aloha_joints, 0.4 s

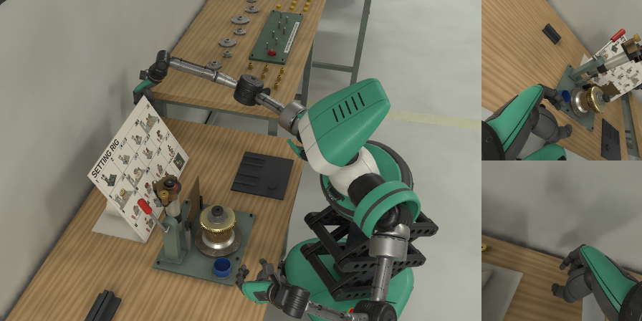R joints 133 69 -85 46 78 -84 31, 603 -650 120, 4 31 -95, 62 -75 -23, 19, tips 15 23 124, 15 71 125, 6 43 75, -10 41 66, -21 39 60. L joints 67 42 -5 97 100 -97 63, 562 187 144, -41 -86 -30, -84 22 50, 38, tips 15 -20 124, 23 -73 125, 6 -74 125, -10 -40 66, -21 -39 59. Torso joints 54. Base. Camera 972 948 1321, -32 -67 -67, -90 43 1
[1.166, 0.727, -0.088, 1.690, 1.746, -1.693, 1.095, 0.40, 0.015, -0.020, 0.124, 0.023, -0.073, 0.125, 0.006, -0.074, 0.125, -0.010, -0.040, 0.066, -0.021, -0.039, 0.059, 2.322, 1.209, -1.488, 0.804, 1.363, -1.458, 0.548, 0.20, 0.015, 0.023, 0.124, 0.015, 0.071, 0.125, 0.006, 0.043, 0.075, -0.010, 0.041, 0.066, -0.021, 0.039, 0.060, 0.054, 0.000, 0.000, 0.000]

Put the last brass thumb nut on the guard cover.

[1.166, 0.727, -0.088, 1.690, 1.746, -1.693, 1.095, 0.39, 0.015, -0.020, 0.124, 0.023, -0.072, 0.125, 0.006, -0.073, 0.125, -0.010, -0.040, 0.065, -0.021, -0.039, 0.059, 2.136, 1.260, -1.381, 0.826, 1.695, -1.256, 0.521, 0.20, 0.016, 0.023, 0.125, 0.015, 0.071, 0.125, 0.006, 0.044, 0.075, -0.010, 0.041, 0.067, -0.021, 0.039, 0.060, 0.054, 0.000, 0.000, 0.000]
